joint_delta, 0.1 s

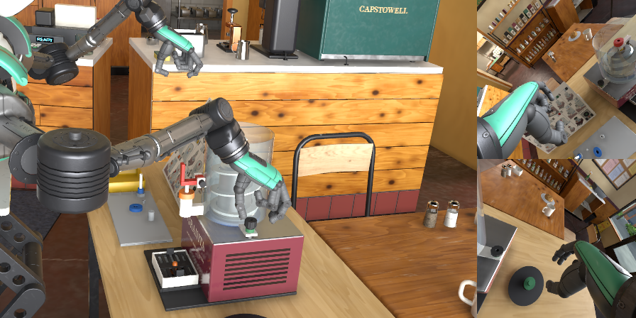R joints 82 66 -81 112 -128 74 -114, 523 -278 284, 0 0 -100, 96 -28 0, 42, tips 15 18 124, 24 75 125, 6 75 125, -10 40 66, -21 39 59. L joints 56 54 -24 116 63 -98 28, 477 246 421, -1 0 -100, -98 18 0, 29, tips 16 -16 107, 16 -78 108, 6 -44 74, -10 -40 66, -22 -39 60. Torso joints 334. Base. Camera 117 -1238 790, 32 88 -36, 95 -32 8

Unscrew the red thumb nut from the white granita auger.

R550457530492527619554500t500500500i500500500m500500500r500500500l500500499 L500500500500500501500501t500500500i500500500m500500500r500500500l500500500
